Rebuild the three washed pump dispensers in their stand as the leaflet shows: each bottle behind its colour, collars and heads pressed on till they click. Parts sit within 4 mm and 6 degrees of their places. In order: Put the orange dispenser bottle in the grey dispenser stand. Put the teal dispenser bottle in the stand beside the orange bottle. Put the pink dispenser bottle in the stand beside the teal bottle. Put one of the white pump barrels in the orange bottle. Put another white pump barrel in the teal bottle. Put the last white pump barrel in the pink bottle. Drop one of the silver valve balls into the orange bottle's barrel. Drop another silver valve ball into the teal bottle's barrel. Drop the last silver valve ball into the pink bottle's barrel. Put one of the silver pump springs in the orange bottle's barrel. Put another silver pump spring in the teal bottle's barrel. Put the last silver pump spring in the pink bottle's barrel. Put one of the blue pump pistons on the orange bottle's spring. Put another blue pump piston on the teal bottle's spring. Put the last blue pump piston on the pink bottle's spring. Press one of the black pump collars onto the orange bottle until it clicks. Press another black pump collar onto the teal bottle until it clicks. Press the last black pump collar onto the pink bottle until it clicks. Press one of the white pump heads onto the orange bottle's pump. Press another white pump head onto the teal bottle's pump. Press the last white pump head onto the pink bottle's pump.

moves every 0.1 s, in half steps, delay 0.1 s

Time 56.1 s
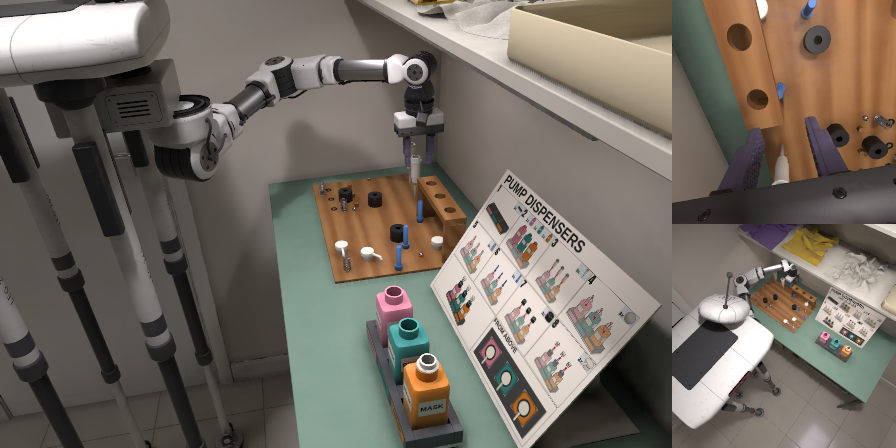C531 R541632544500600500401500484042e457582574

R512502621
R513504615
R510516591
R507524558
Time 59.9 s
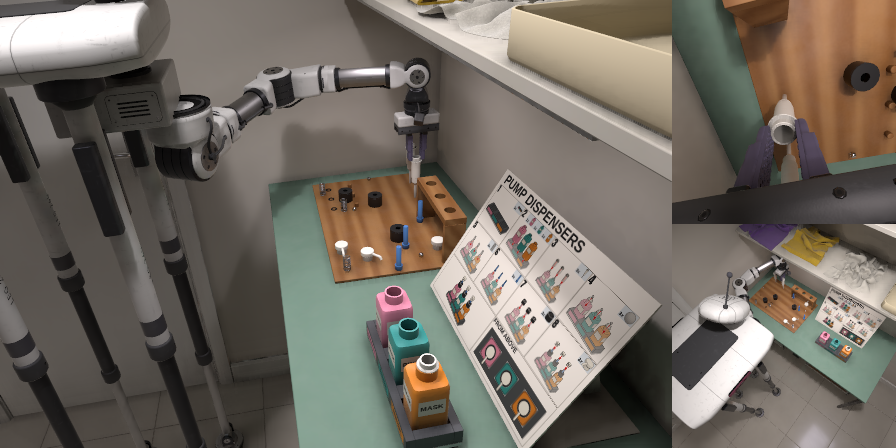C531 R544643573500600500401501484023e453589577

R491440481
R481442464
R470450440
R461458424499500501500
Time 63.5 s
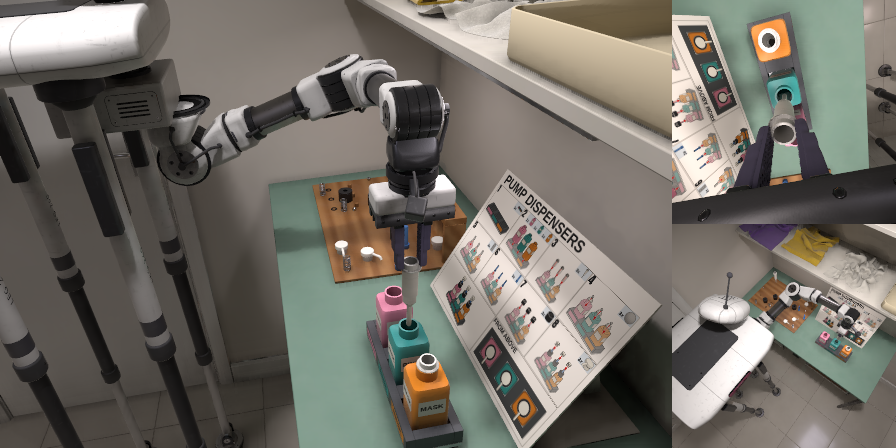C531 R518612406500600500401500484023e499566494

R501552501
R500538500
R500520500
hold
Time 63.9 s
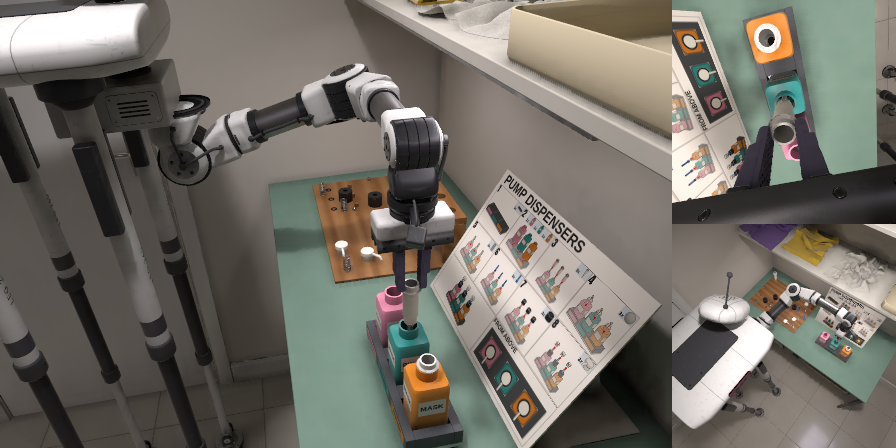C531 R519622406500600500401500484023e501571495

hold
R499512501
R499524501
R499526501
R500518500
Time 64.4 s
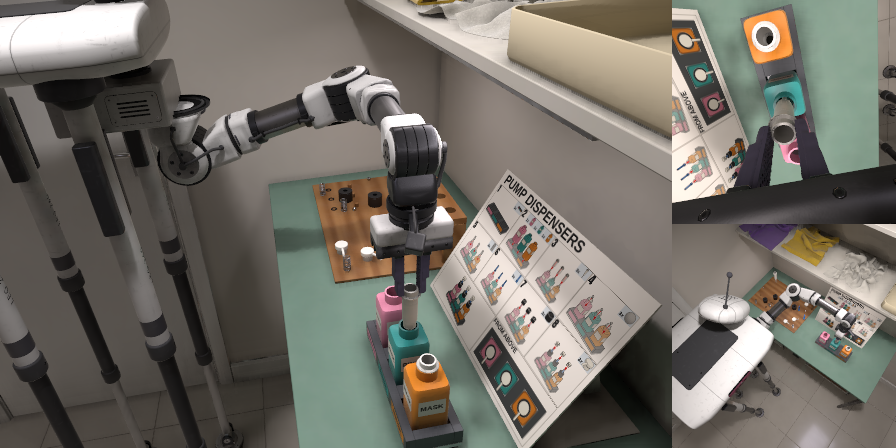C531 R519625406500600500401500484023e501572496

R500514500
R500512500
hold
hold
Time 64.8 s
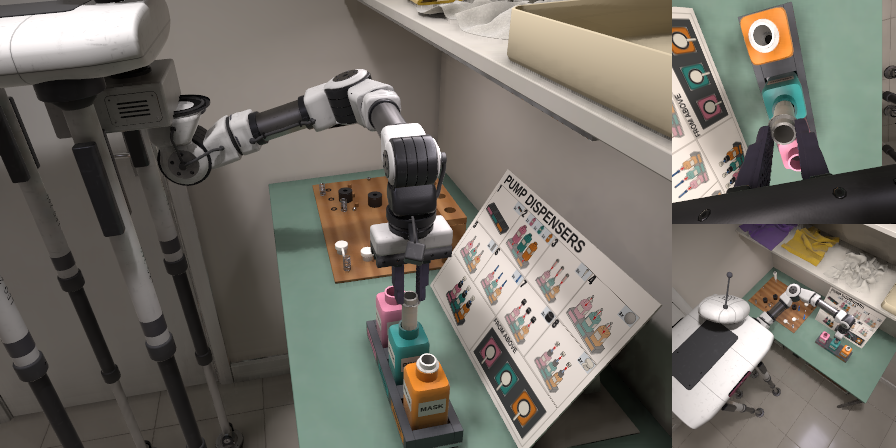C531 R518628406500600500401500484023e502574496

hold
R499520501
R499540501
R500552500
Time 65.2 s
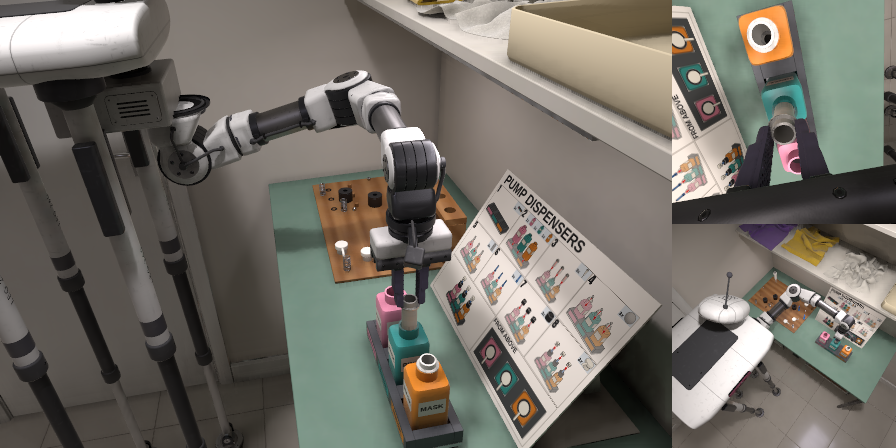C531 R518631407500600500401500484023e502574496

R500546500
R500536500
R500522500
R500510500
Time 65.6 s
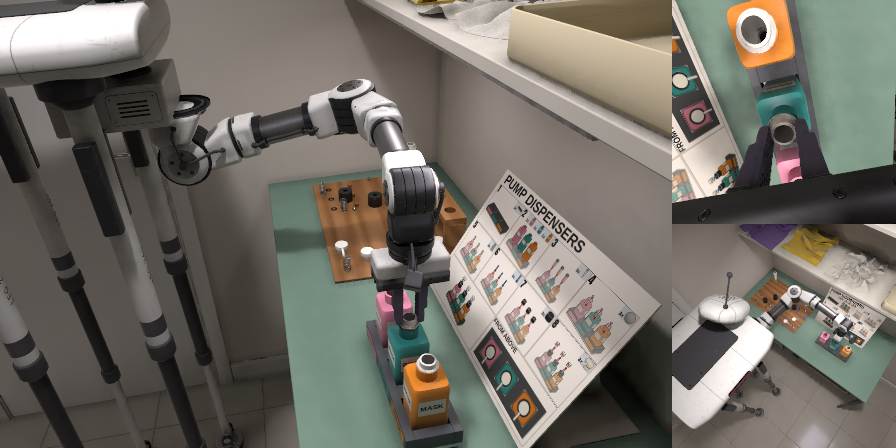C531 R518639406500600500401500484023e503579496

R500504500
hold
hold
R500502500500500500511
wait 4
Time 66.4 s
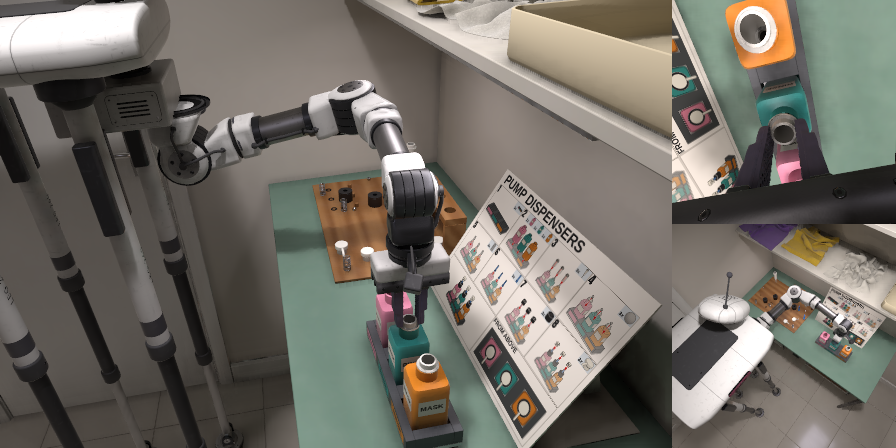C531 R518640406501600500401501484023e503579496

hold
R500488503
R501470507
R503460527
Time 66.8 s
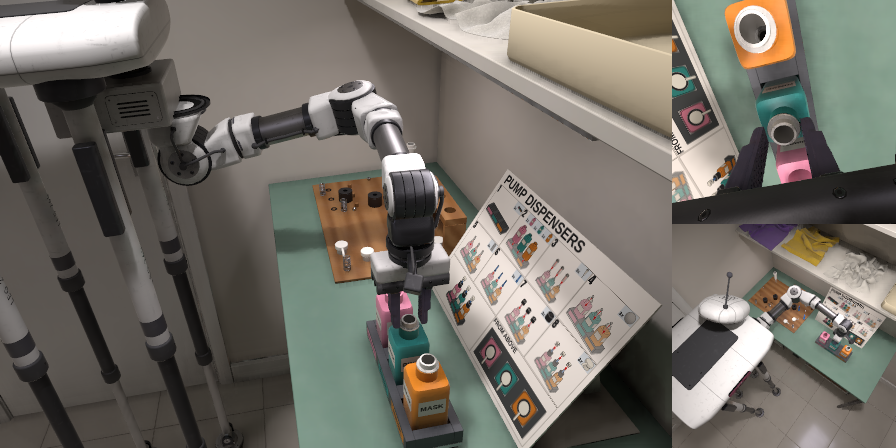C531 R518639407500600500401500484034e503579496

R506464554
R510476583500500500508
R513490601
R514498611
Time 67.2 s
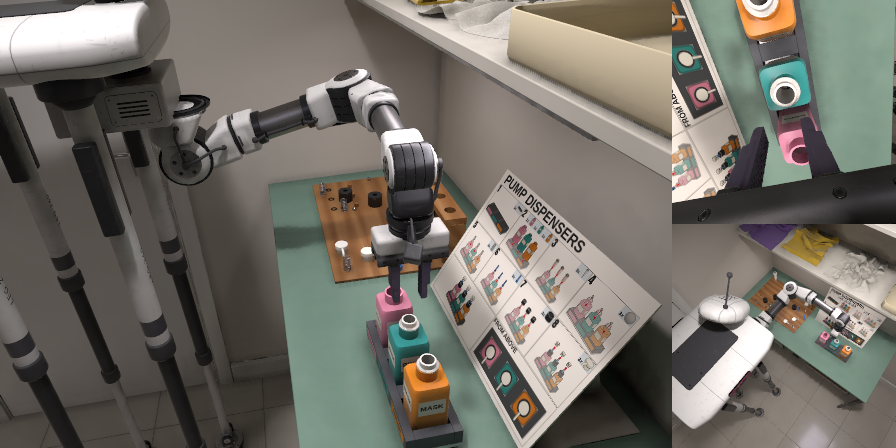C531 R520632416501600500401501484034e501575506

R514500614
R515498615
R515498615
R513500615
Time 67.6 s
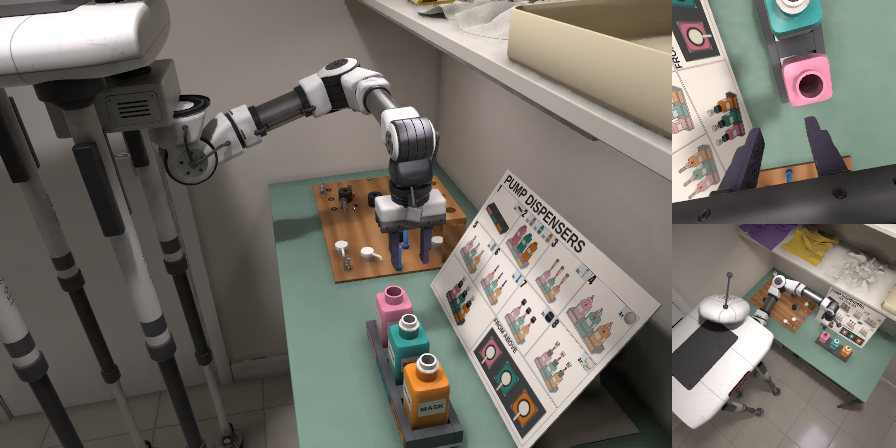C531 R523632439501600500401501484042e496575527

R513500615
R514500614e452514584
R515500615
R515500615
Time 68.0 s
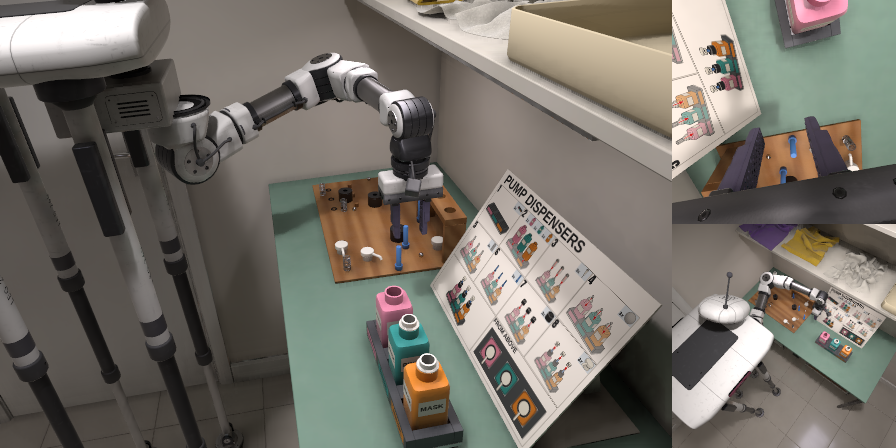C531 R526632463501600500401501484042e487576545

R514500614
R514500614
R513500615
R514500617
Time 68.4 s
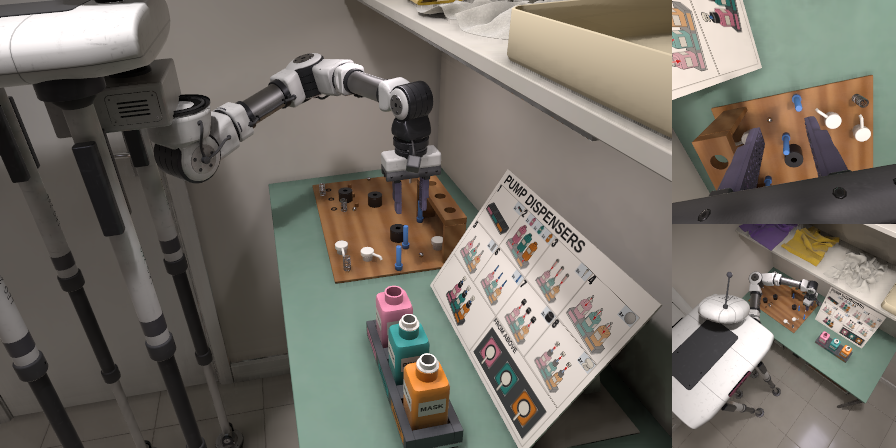C531 R530632489501600500401501484042e472579563

R513500615
R515500615
R514500614
R515500615
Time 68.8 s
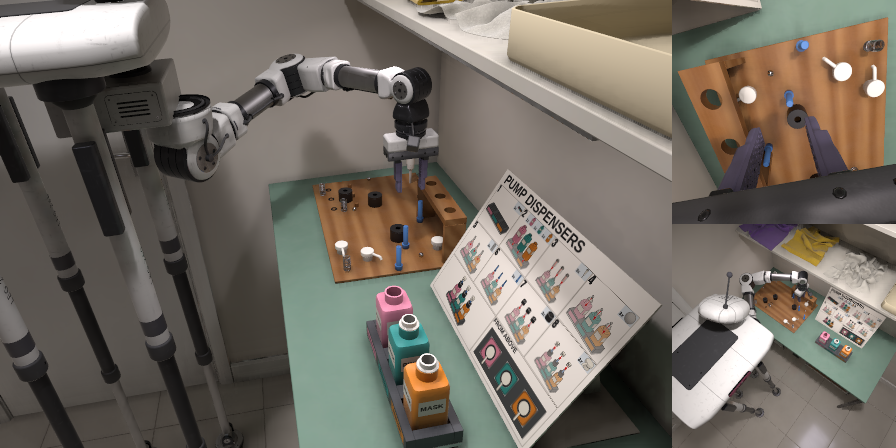C531 R532632510501600500401500484042e463580570

R514500614
R514500614
R513500615
R514500617
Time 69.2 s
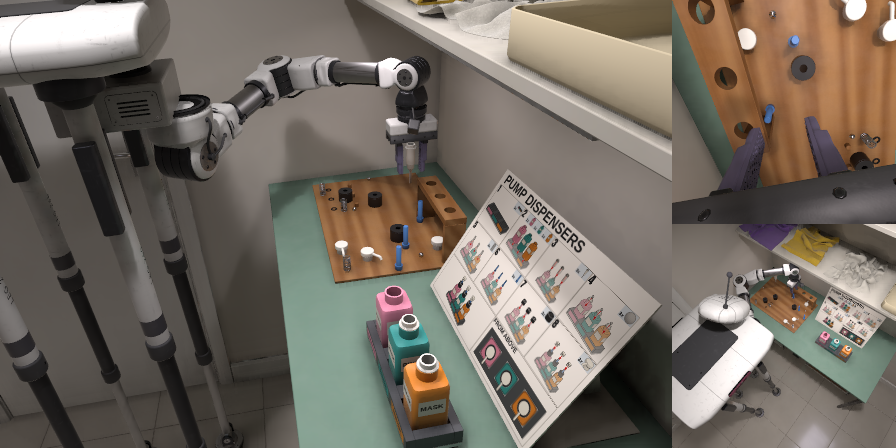C531 R536632533500600500401500484042e455582575

R515500615
R514500614
R514500614
R513500615
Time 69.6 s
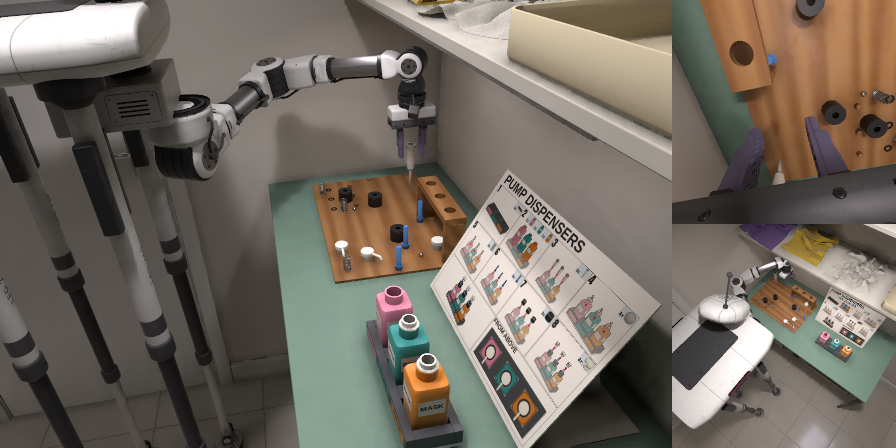C531 R539632557500600500401500484042e450583577

R514500617
R514500614
R516502613
R514508596503500500500
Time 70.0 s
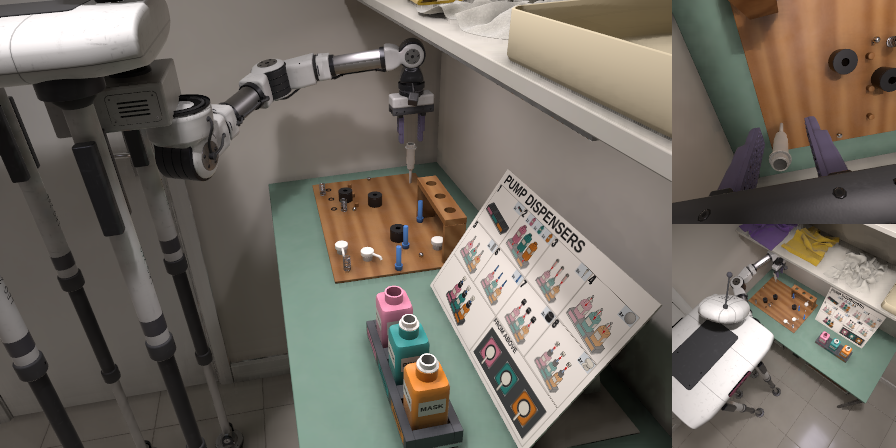C531 R542632580500600499401500484042e451584577

R509520570
R507522537
R503514516
hold
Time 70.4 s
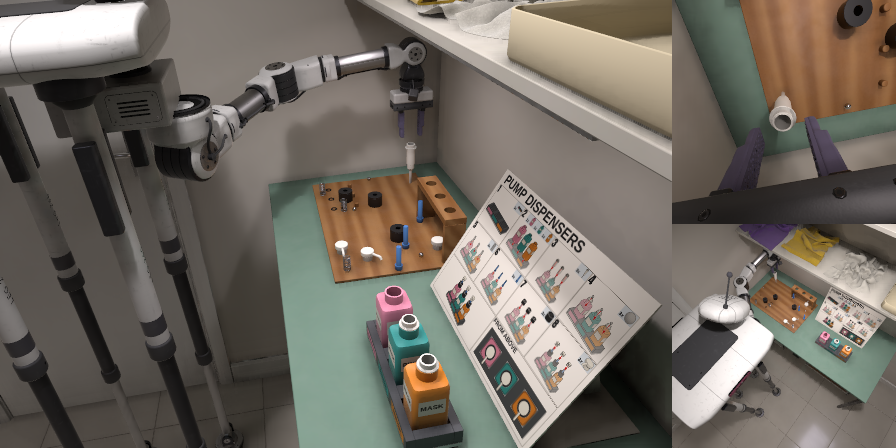C531 R544635595500600500401500484042e456586575

hold
R501512499
R501524499
R501530499
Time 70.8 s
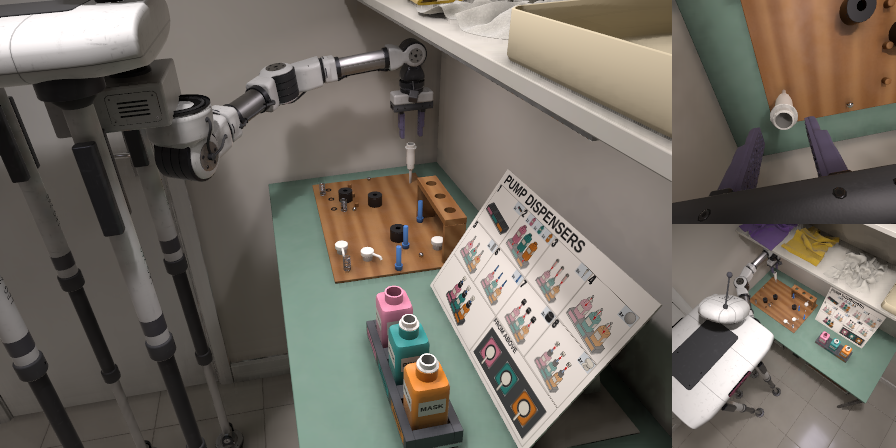C531 R544636596500600501401500484042e456587575

R500524500
R500522500
R500520500
R500514500
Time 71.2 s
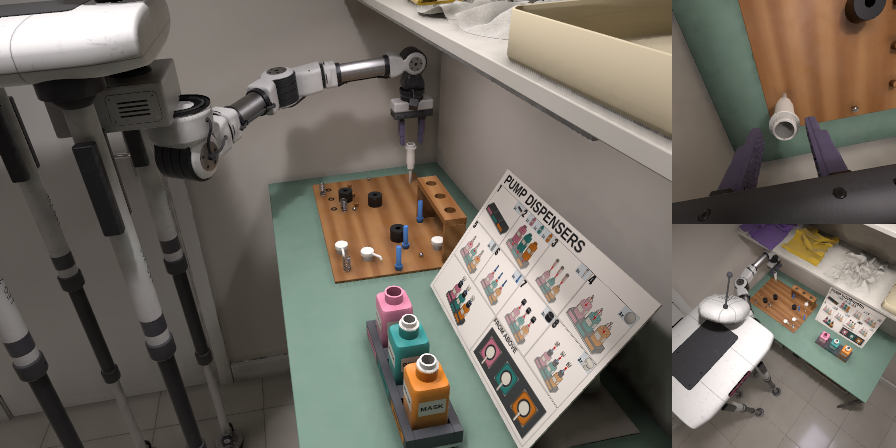C531 R544641596500600501401500484042e456589576

hold
hold
R500500500500500500474
hold
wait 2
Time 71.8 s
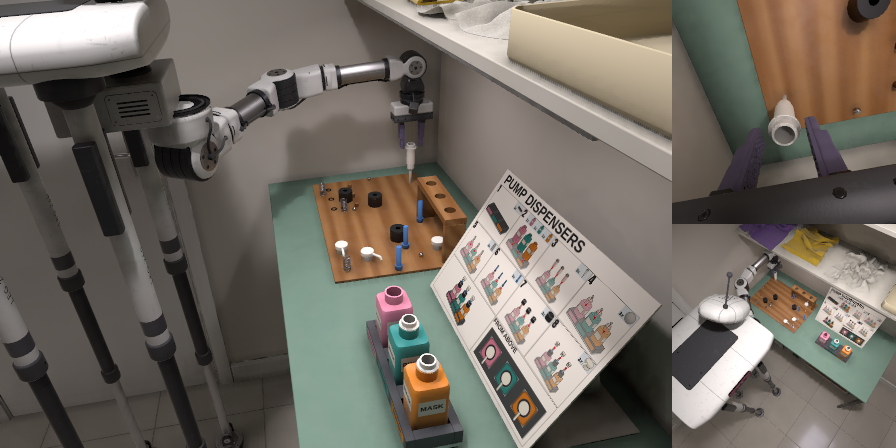C531 R544643596500600500401500484042e455590576

hold
hold
hold
hold
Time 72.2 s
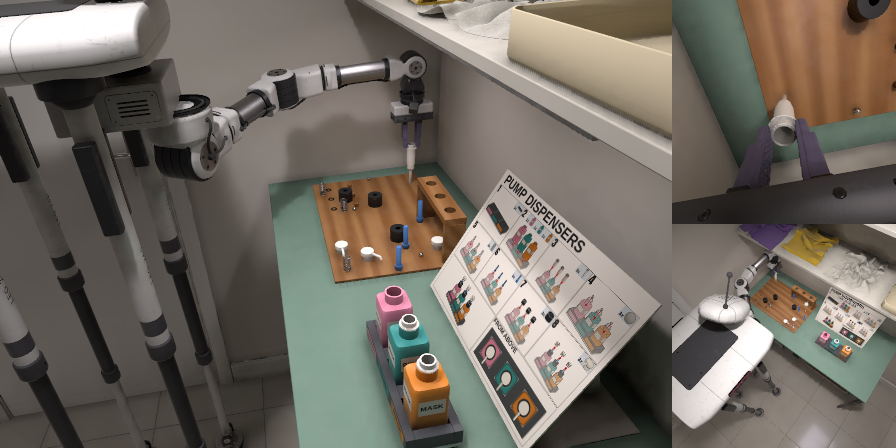C531 R544643596500600500401500484024e455590576

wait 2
R499476496
R498452486
R492442459
R485450430
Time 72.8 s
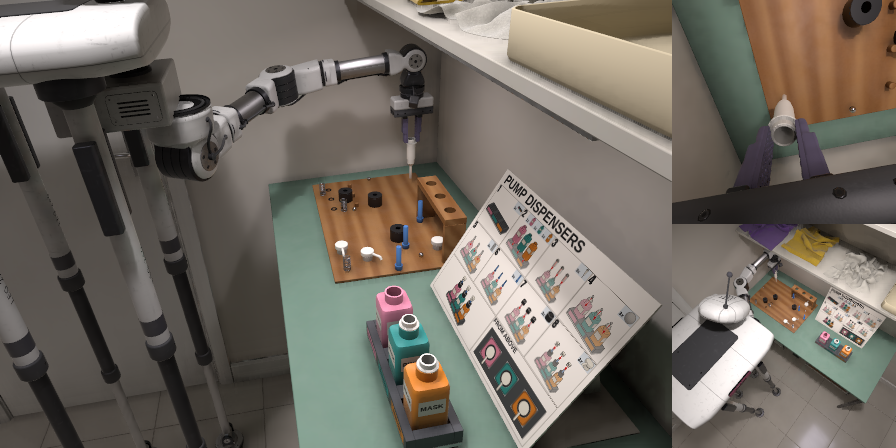C531 R544637594500600501401500484024e455588576

R478462407
R474468391e470490511
R473472384e477490507
R473472381
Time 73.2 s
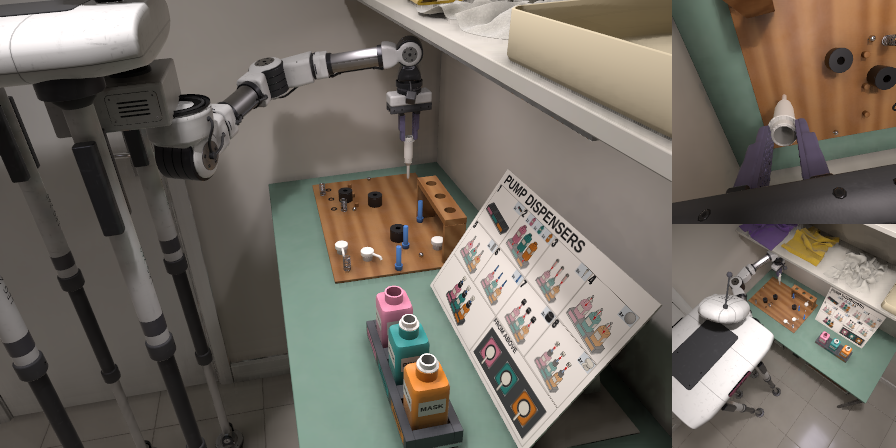C531 R539629574501600501401501484024e449583578

R473472381
R473470381
R475470383497500500500
R475472383
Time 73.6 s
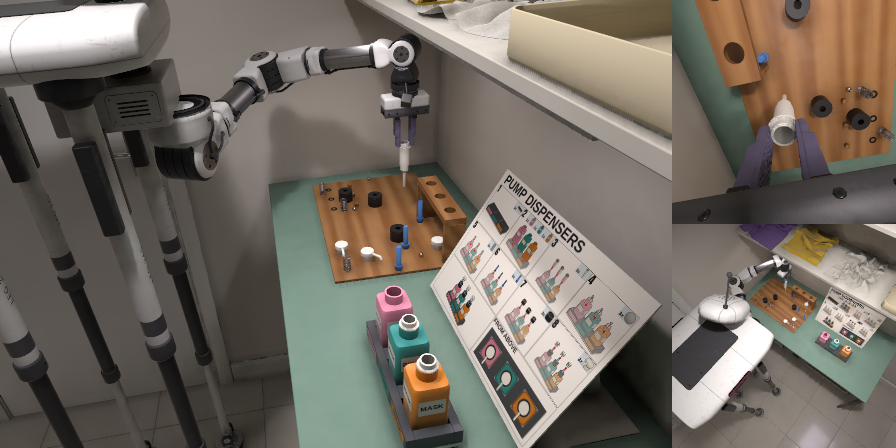C531 R533623551500600501401501484024e447579578

R473472381
R475472380
R476472381
R476474381
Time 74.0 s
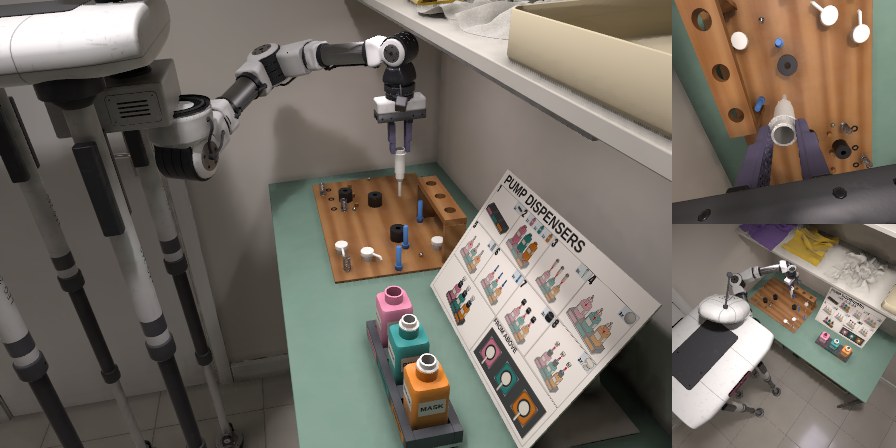C531 R528618527501600501401501484024e450575575

R476476381
R479478381
R481480380499500501500
R482484379
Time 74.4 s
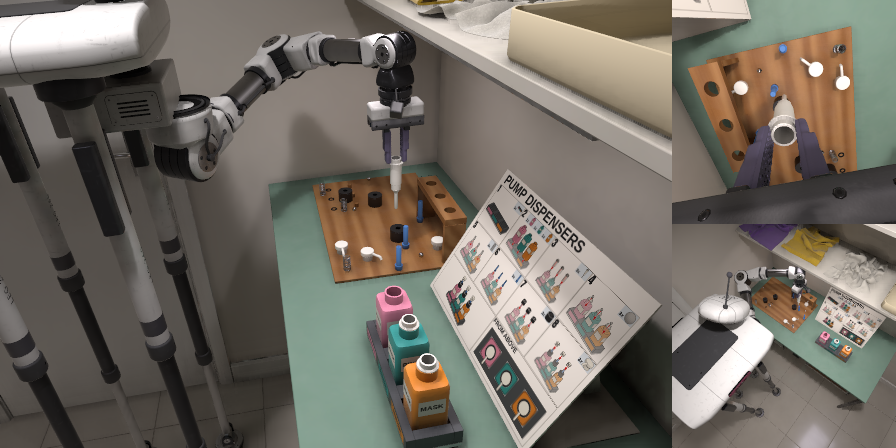C531 R523613503500600501401501484024e459569569

R485486379
R485486379
R485488379
R488492379e573504426
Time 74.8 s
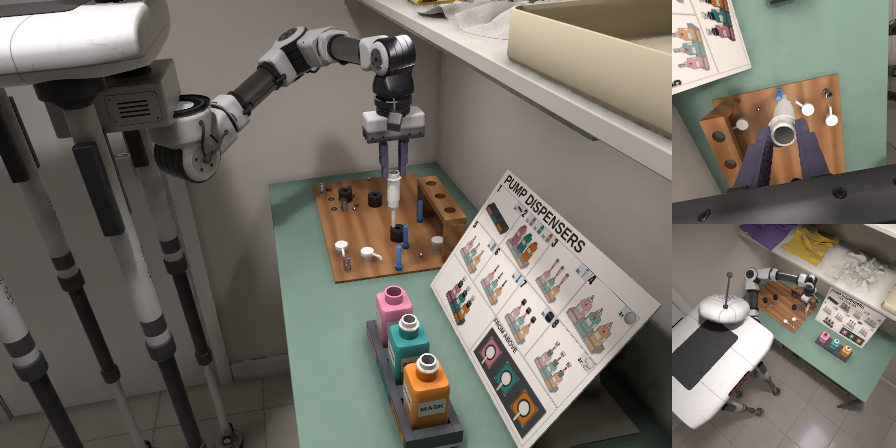C531 R519610478500600501401500484024e471563557

R490494379e573512420
R492496378e565502411
R492498378
R490498379
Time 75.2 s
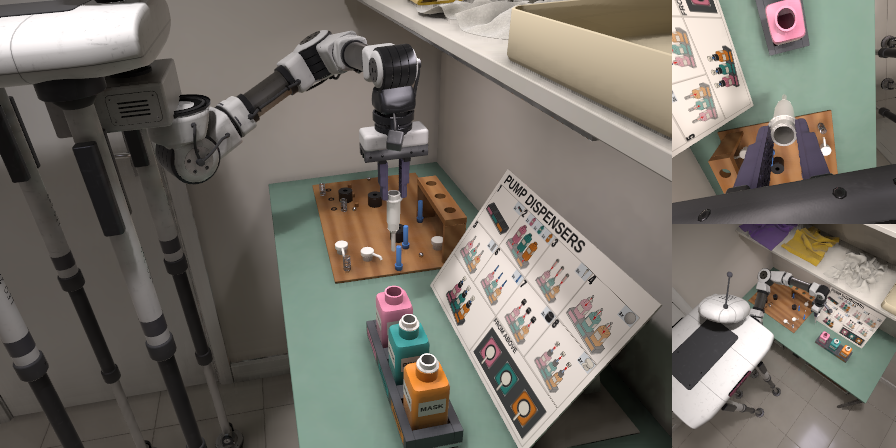C531 R517609453500600500401500484024e485563541

R493498393e541500411
R495500411e541522423
R496510430e534532439
R497524449e522522456
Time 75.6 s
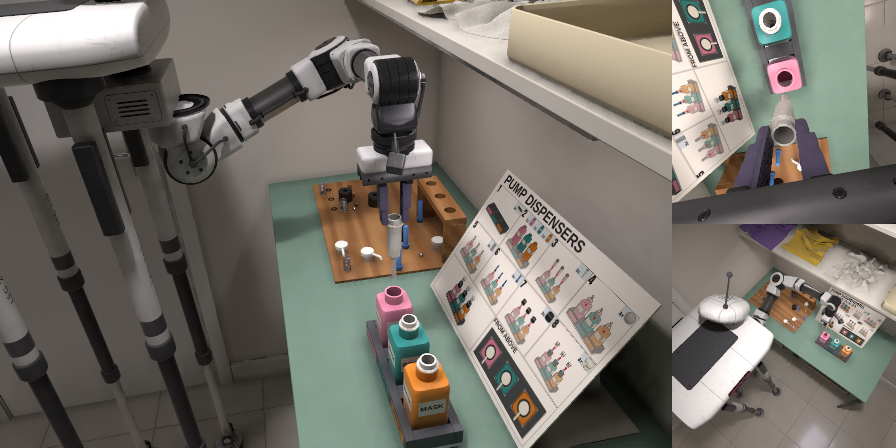C531 R515609433500600500401500484024e494563522

R499544472
R499556490
R500554500
R500540500
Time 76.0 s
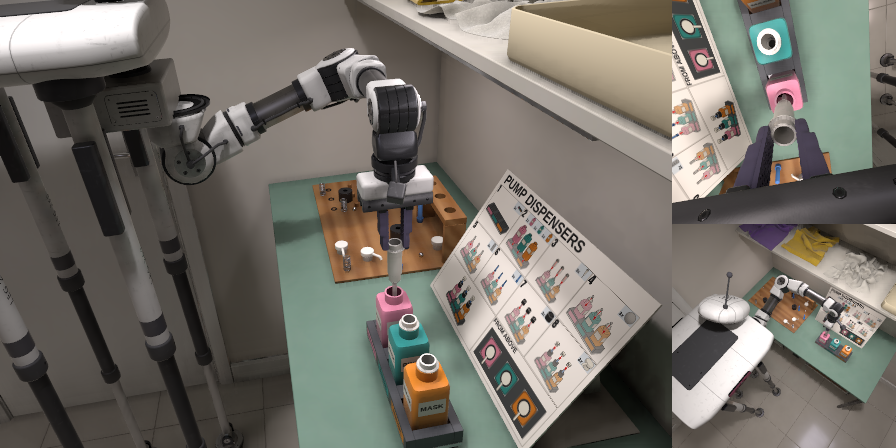C531 R515618428500600500401500484024e497568516

R500522500
hold
hold
hold
R499512501
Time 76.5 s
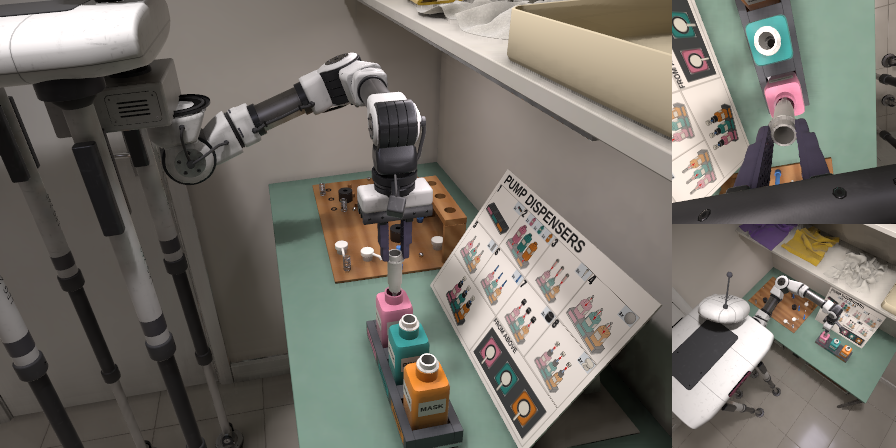C531 R515622428500600500401500484024e498570517

R499524501
R499526501
R499518501
R499514501
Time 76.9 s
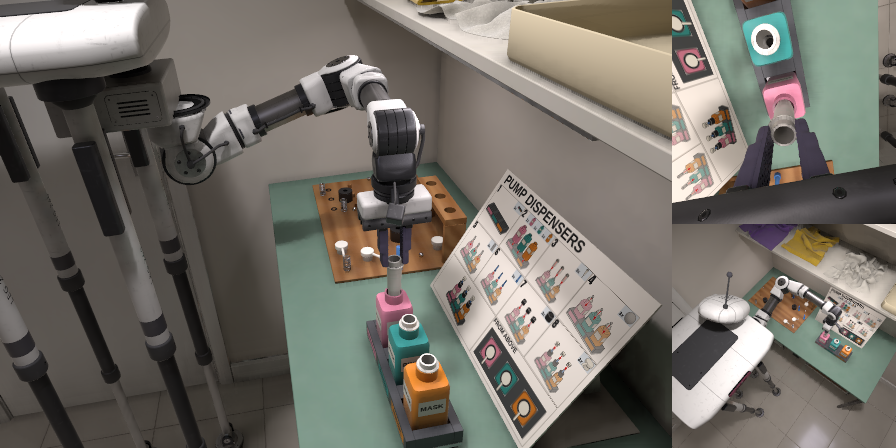C531 R515626428500600500401500484024e498572517

R500512500
hold
hold
hold
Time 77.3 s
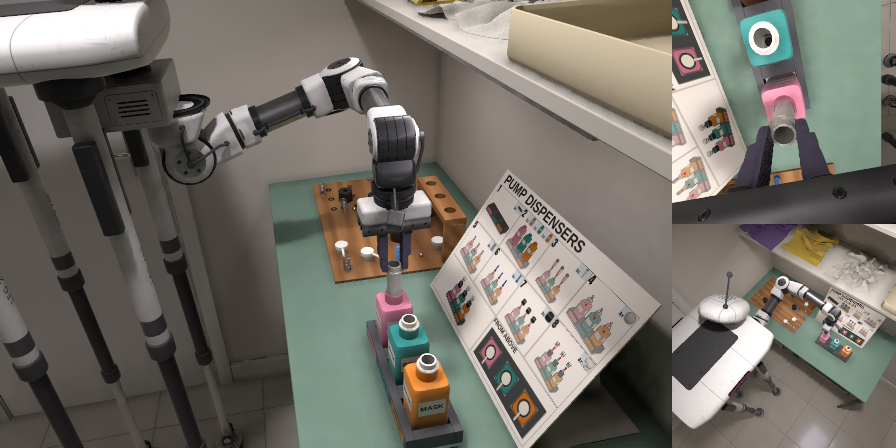C531 R514628428500600500401500484024e499573517

R500520500
R500540500
R500552500
R499546501
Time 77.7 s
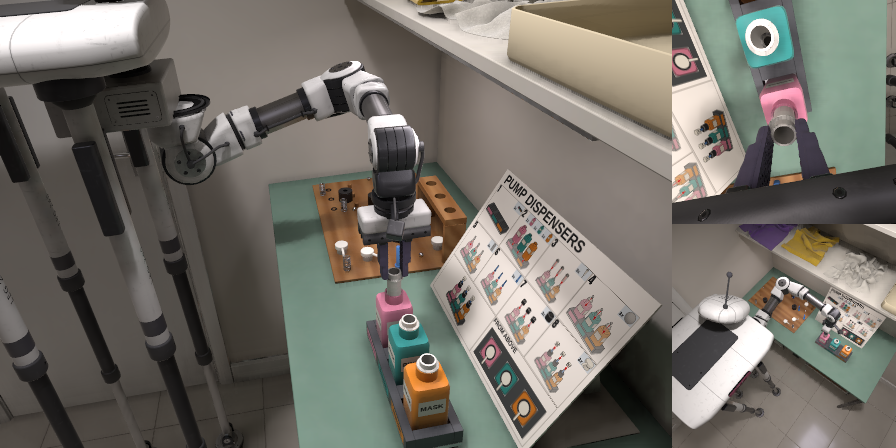C531 R515633428500600500401500484024e499575518

R499536501
R500522500
R500510500
hold
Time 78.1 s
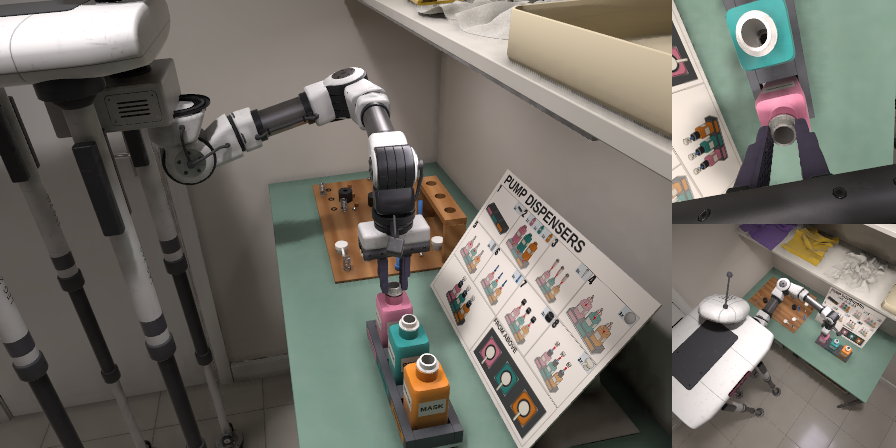C531 R514640428500600500401500484024e500578518

R500500500
hold
R500500500500500500511
hold
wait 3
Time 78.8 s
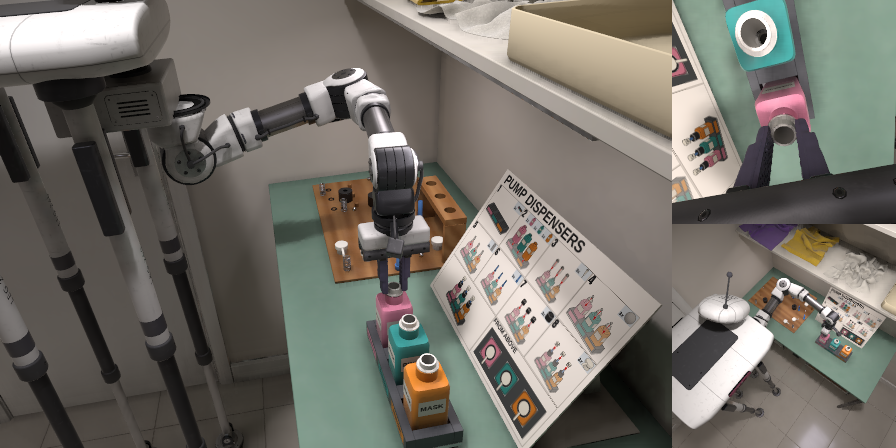C531 R514640428500600500401500484024e500578518

hold
R500498500
R500480506
R499462517
R500466548
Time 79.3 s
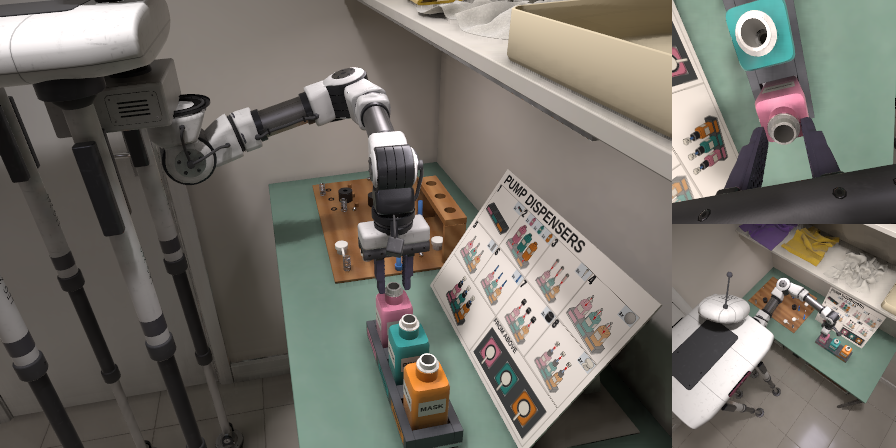C531 R514638428500600500401500484035e500578518

R499484579500500500491
R500502605
R497512616
R498518620
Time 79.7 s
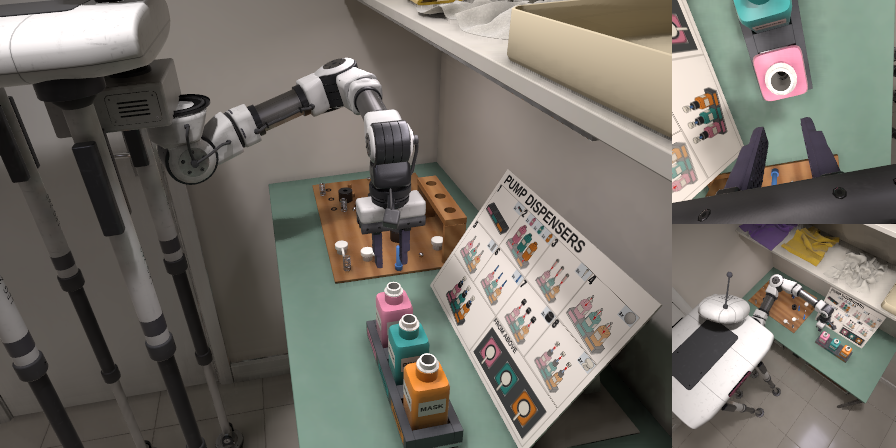C531 R514634442501600500401500484035e494576531

R497518622
R497518622e434524594
R497518622e428524590
R498518620
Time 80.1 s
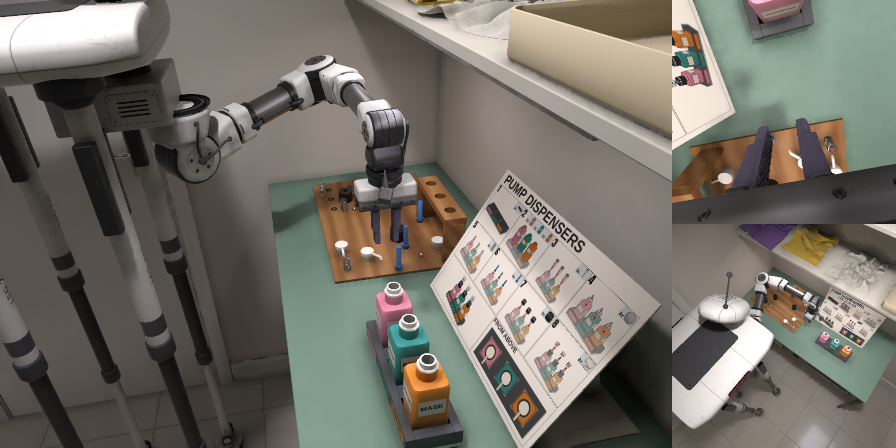C531 R514638467501600500401500484026e482579553

R498518620
R498518620
R498518620
R498518620
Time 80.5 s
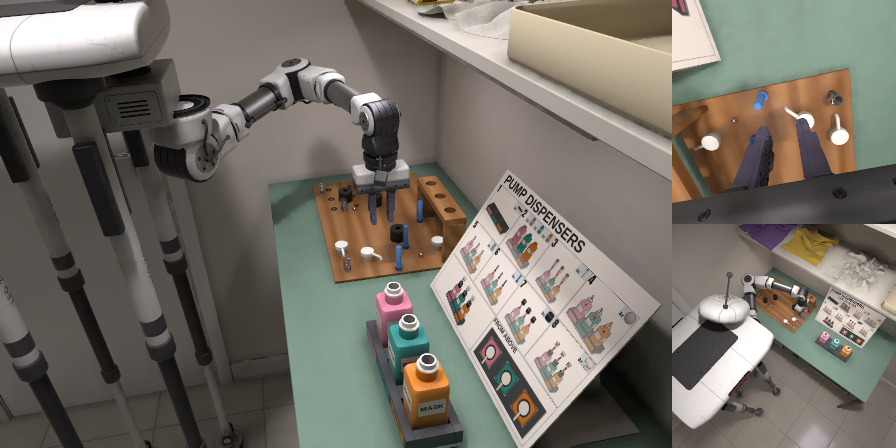C531 R514642492500600500401500484026e465583569

R497518622
R497518622
R498518620
R498520620
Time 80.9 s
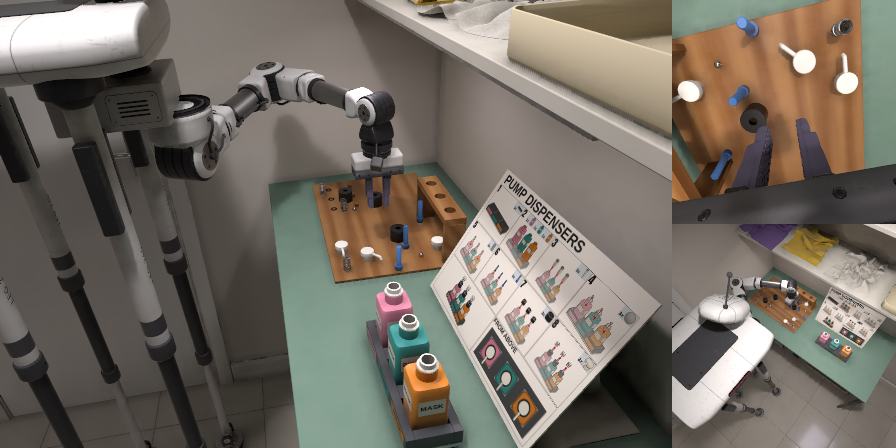C531 R514645516500600500401500484026e447586579

R500520622
R498518620
R498518620e448518512
R497518622e454518509
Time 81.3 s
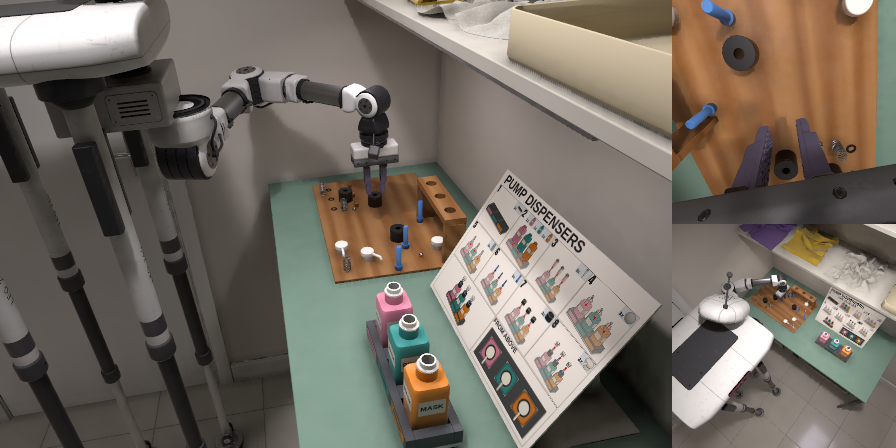C531 R514649541500600500401500484026e433589584

R497518622e459518508
R498518620
R498518620
R498520620
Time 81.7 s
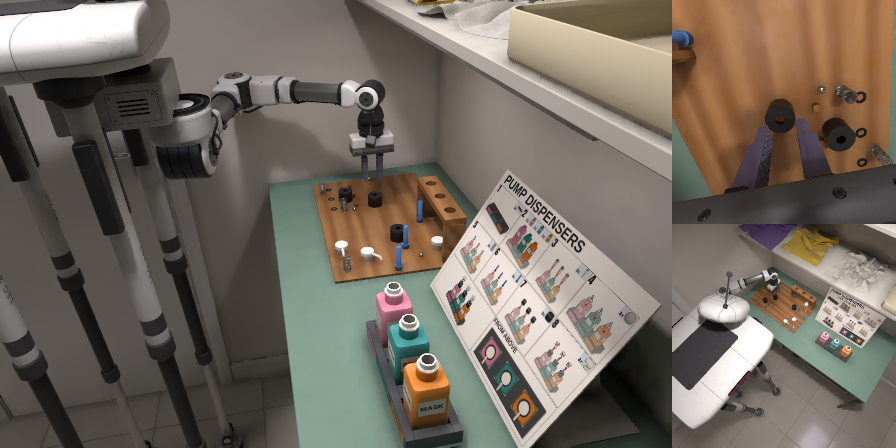C531 R514653566500600499401500484026e424593585

R498518620
R498520620
R497520616
R498528588503500500500
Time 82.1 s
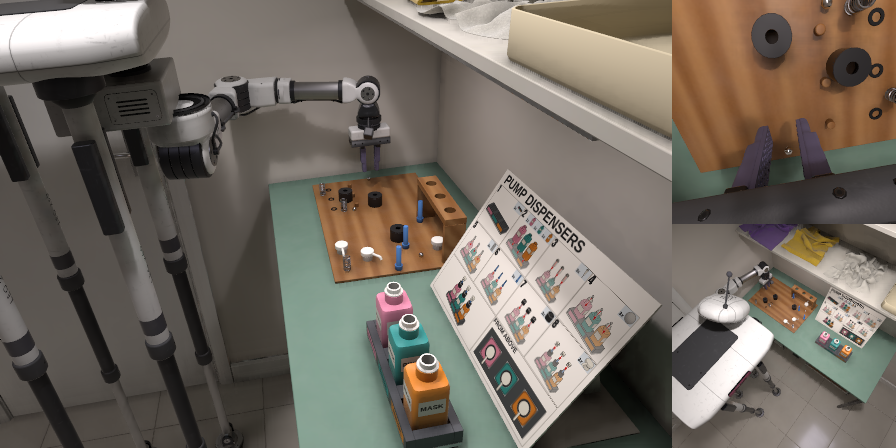C531 R513656590500600499401500484026e423595586

R500534557
R502524526
hold
hold
